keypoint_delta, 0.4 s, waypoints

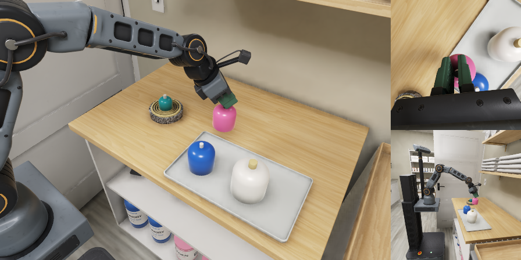R 89 433 602, 58 81 11, 19 -1 -98, 11. Camera 648, 0 67 74, 100 0 0

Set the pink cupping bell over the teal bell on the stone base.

R387518590481500527489500552
